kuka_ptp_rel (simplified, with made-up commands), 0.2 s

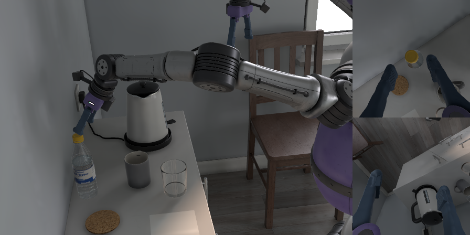R joints 124 3 -98 68 -57 97 -115, 477 18 380, 0 0 -100, 0 100 0, 100. L joints -51 134 30 63 -70 50 -149, 660 562 259, 48 23 -85, 42 -91 0, 56. Torso joints 219. Camera -274 1236 846, 58 -67 -46, -77 -63 -6

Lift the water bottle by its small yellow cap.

L: PTP_REL {A1 -0.30, A2 0.06, A3 0.01, A4 -0.11, A5 0.02, A6 -0.23, A7 0.03}
